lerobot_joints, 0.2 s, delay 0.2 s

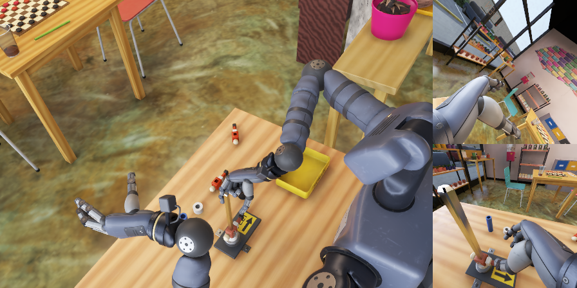R joints 90 30 -95 134 39 -73 128, 420 51 104, 3 56 -83, 100 -4 0, 32, tips 15 14 124, 15 79 126, 6 43 74, -10 40 66, -21 39 59. L joints 52 47 -11 132 20 -88 127, 556 298 401, 90 -44 -4, -44 -90 2, 96, tips 15 12 123, 21 -106 124, 4 -106 125, -13 -107 122, -28 -104 102. Torso joints 515. Camera 53 530 1082, 41 -50 -76, -84 -54 -10
{"right_j1.pos": 90.4, "right_j2.pos": 29.6, "right_j3.pos": -94.5, "right_j4.pos": 133.9, "right_j5.pos": 39.5, "right_j6.pos": -73.0, "right_j7.pos": 127.6, "right_grip.pos": 33, "right_thumb_x.pos": 14.9, "right_thumb_y.pos": 14.2, "right_thumb_z.pos": 124.3, "right_index_x.pos": 15.0, "right_index_y.pos": 79.0, "right_index_z.pos": 125.6, "right_middle_x.pos": 6.5, "right_middle_y.pos": 43.2, "right_middle_z.pos": 74.1, "right_ring_x.pos": -9.7, "right_ring_y.pos": 40.5, "right_ring_z.pos": 65.8, "right_little_x.pos": -21.1, "right_little_y.pos": 39.5, "right_little_z.pos": 59.0, "left_j1.pos": 51.7, "left_j2.pos": 46.8, "left_j3.pos": -11.2, "left_j4.pos": 131.7, "left_j5.pos": 19.6, "left_j6.pos": -88.2, "left_j7.pos": 126.8, "left_grip.pos": 100, "left_thumb_x.pos": 15.0, "left_thumb_y.pos": 12.0, "left_thumb_z.pos": 123.1, "left_index_x.pos": 21.1, "left_index_y.pos": -105.6, "left_index_z.pos": 124.2, "left_middle_x.pos": 3.9, "left_middle_y.pos": -106.2, "left_middle_z.pos": 125.3, "left_ring_x.pos": -12.6, "left_ring_y.pos": -106.9, "left_ring_z.pos": 121.5, "left_little_x.pos": -28.1, "left_little_y.pos": -104.4, "left_little_z.pos": 102.2, "t1.pos": 515.2}

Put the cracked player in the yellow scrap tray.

{"right_j1.pos": 90.1, "right_j2.pos": 27.2, "right_j3.pos": -94.6, "right_j4.pos": 137.6, "right_j5.pos": 38.4, "right_j6.pos": -77.6, "right_j7.pos": 131.6, "right_grip.pos": 34, "right_thumb_x.pos": 15.0, "right_thumb_y.pos": 14.3, "right_thumb_z.pos": 124.3, "right_index_x.pos": 15.1, "right_index_y.pos": 79.1, "right_index_z.pos": 125.6, "right_middle_x.pos": 6.5, "right_middle_y.pos": 43.2, "right_middle_z.pos": 74.2, "right_ring_x.pos": -9.7, "right_ring_y.pos": 40.5, "right_ring_z.pos": 65.8, "right_little_x.pos": -21.2, "right_little_y.pos": 38.7, "right_little_z.pos": 59.7, "left_j1.pos": 52.0, "left_j2.pos": 46.7, "left_j3.pos": -11.4, "left_j4.pos": 131.8, "left_j5.pos": 19.5, "left_j6.pos": -88.5, "left_j7.pos": 126.7, "left_grip.pos": 100, "left_thumb_x.pos": 15.0, "left_thumb_y.pos": 11.9, "left_thumb_z.pos": 123.1, "left_index_x.pos": 21.1, "left_index_y.pos": -105.6, "left_index_z.pos": 124.2, "left_middle_x.pos": 3.9, "left_middle_y.pos": -106.2, "left_middle_z.pos": 125.3, "left_ring_x.pos": -12.6, "left_ring_y.pos": -106.9, "left_ring_z.pos": 121.5, "left_little_x.pos": -28.2, "left_little_y.pos": -104.4, "left_little_z.pos": 102.2, "t1.pos": 514.7}
